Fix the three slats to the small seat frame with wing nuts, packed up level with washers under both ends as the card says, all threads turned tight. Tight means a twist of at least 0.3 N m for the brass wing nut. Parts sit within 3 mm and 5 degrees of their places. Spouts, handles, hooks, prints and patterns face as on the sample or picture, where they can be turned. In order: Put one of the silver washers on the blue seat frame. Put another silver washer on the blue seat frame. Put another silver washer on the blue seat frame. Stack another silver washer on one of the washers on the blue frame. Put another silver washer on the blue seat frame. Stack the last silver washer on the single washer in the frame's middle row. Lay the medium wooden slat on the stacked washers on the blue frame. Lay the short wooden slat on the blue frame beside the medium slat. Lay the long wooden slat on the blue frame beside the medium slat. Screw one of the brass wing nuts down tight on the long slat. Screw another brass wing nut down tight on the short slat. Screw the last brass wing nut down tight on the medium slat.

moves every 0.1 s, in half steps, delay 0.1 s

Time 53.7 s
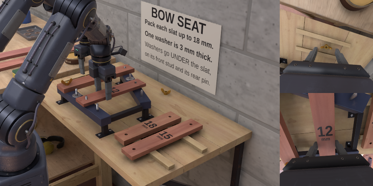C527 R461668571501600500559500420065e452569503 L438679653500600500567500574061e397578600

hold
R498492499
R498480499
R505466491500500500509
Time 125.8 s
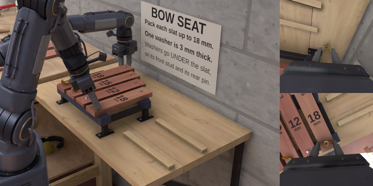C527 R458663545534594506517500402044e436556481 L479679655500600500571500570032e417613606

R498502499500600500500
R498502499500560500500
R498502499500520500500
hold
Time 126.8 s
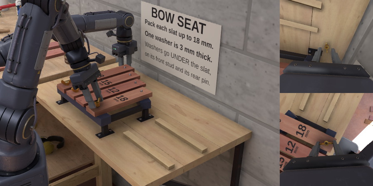C527 R458663546532594486461500408051e435557494 L479679655500600500571500570032e417613606

hold
R498498499501488503500
R499498502503448511500
R501498503502410517500
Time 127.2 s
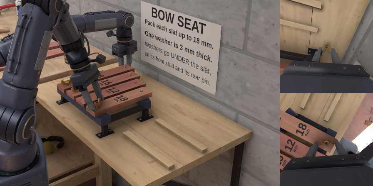C527 R457664546531594489469499405059e435557493 L479679655500600500571500570032e417613606

R501498503501396519500
R499500502497398519500
R498500499492398518500
R496498498489394517500
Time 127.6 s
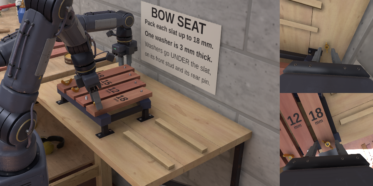C527 R458664546517598507543499410059e440558481 L479679655500600500571500570032e417613606

R497498496485390515500
R498498495483390511500e547526498
R499498493485390506500
R499498493489386503500
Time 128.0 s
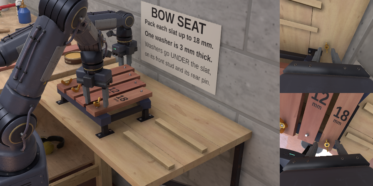C527 R458663546502600504595499470059e449562478 L479679655500600500571500570032e417613606

R499498497493386501500
R498500499498388499500
R498500499500390500500
R499500497500386500500
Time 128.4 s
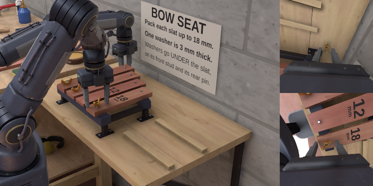C527 R458663545500600500586500551059e455565477 L479679655500600500571500570032e417613606

R499500497500388500500
R498498499501388498500e530522491
R498498499501388498500
R498500499500388500500
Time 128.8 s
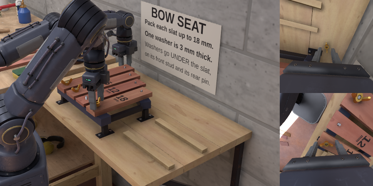C527 R458663545500600500518500598059e460569475 L479678655500600500571500570032e417613606

R498500499500388500500
R498500499500390500462
R499500497500388500500
R498498499500392500460
